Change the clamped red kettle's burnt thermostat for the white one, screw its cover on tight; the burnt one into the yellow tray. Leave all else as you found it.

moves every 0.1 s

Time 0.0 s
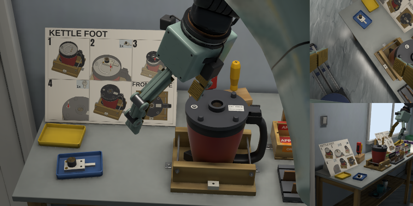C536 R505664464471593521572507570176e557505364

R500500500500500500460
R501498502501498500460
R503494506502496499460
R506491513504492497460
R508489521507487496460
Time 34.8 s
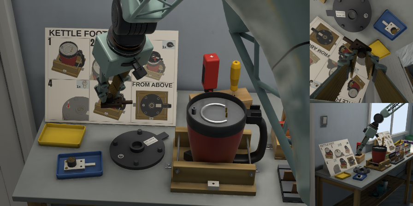C536 R465699532475588539416500446024e526555412

R454525512502498502500
R455524513503498502500
R455525513502498502500
R455526512502498502500
R454527512502497502500
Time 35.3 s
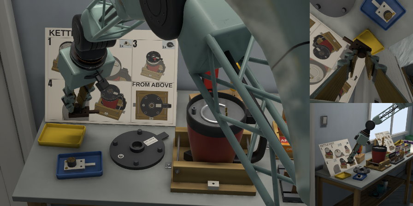C536 R440713539473588539418500443024e511576418

R457528512502497502500
R464532510
R473534508
R485529505
R496521501
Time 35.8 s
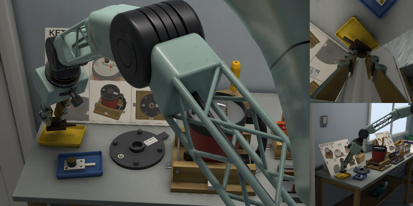C536 R423729544472588538419500441024e501599423

R501511499
hold
hold
R500499500
R500501500
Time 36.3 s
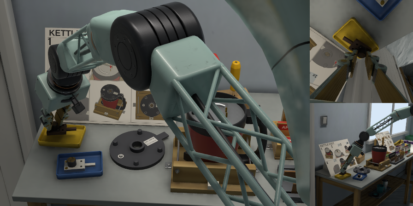C536 R423732543471587539419500441024e501599423

R499508500500501499500
R498515499
R499518499501501500500
R500514500
R500508500
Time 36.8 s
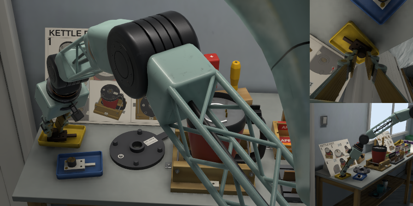C536 R422739543472587540419500442024e499604424

R500503500500500500520
hold
R500501500
R500501500
hold
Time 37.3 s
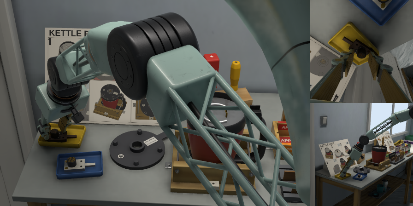C536 R422740543472587540419500442045e499604424

hold
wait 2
R500488500
R501477497
R508470485500502499500
R516475471499503499500
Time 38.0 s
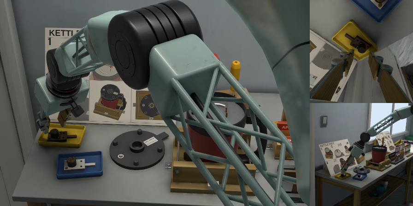C536 R424732541472587541418501443045e500595421

R522482460498505499500
R526491456498507499500
R525498455498507499500
R524499457497507498500
R519499466497505497500
